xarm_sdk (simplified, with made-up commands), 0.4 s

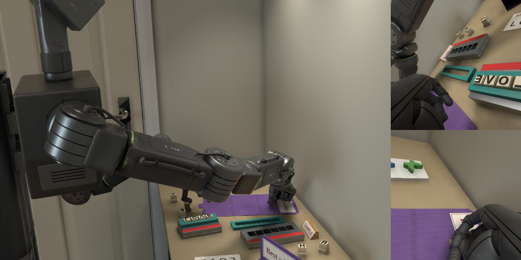R 623 81 803, -20 23 -95, 85 53 -5, 0, tips 15 32 89, 18 44 90, 5 38 54, -8 36 48, -18 35 43. L 394 91 842, 13 -5 -99, -81 57 -14, 29, tips 13 -11 90, 13 -68 91, 5 -37 63, -9 -34 56, -17 -33 50. Base. Camera 59 -1019 1408, 27 92 -28, 95 -30 -4
right.set_servo_cartesian([622.9, 81.5, 802.5, -176.9, -17.6, 121.1])
right.set_gripper_position(0)
right.move_thumb(14.6, 31.8, 88.7)
right.move_index(17.5, 43.8, 90.0)
right.move_middle(5.5, 37.5, 54.1)
right.move_ring(-8.1, 35.7, 48.0)
right.move_little(-18.0, 34.5, 43.4)
left.set_servo_cartesian([393.8, 91.2, 842.2, -172.2, 2.0, -125.0])
left.set_gripper_position(301)
left.move_thumb(13.1, -11.0, 90.5)
left.move_index(13.2, -67.7, 91.2)
left.move_middle(5.1, -36.7, 62.8)
left.move_ring(-8.5, -33.9, 55.9)
left.move_little(-17.4, -32.9, 50.0)
base.move(0.0, 0.0, 0.0)

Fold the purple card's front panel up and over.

right.set_servo_cartesian([618.3, 85.2, 793.1, -177.5, -17.3, 120.6])
right.move_thumb(14.2, 33.4, 90.5)
right.move_index(16.5, 44.9, 92.0)
right.move_middle(5.5, 36.6, 62.2)
right.move_ring(-8.1, 33.9, 55.2)
right.move_little(-18.1, 32.6, 49.7)
left.set_servo_cartesian([393.5, 90.9, 842.2, -172.2, 2.0, -125.0])
left.set_gripper_position(303)
left.move_thumb(12.9, -11.4, 90.5)
left.move_index(12.5, -67.4, 91.4)
left.move_middle(5.1, -36.7, 62.9)
left.move_ring(-8.6, -34.0, 56.0)
left.move_little(-17.1, -32.9, 49.8)
base.move(-0.2, 0.3, 0.0)
